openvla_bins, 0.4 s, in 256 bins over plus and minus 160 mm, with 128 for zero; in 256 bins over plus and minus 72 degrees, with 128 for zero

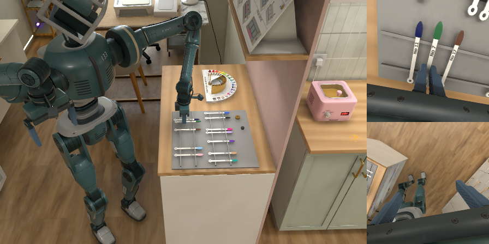R -375 27 986, 1 73 68, -68 50 -53, 110. L 4 -8 1704, 1 74 68, 3 68 -73, 7. Base. Camera 1191, -1 -73 -68

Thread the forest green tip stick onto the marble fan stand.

128 128 128 128 128 128 255 153 69 141 128 122 123 0 128 128 128
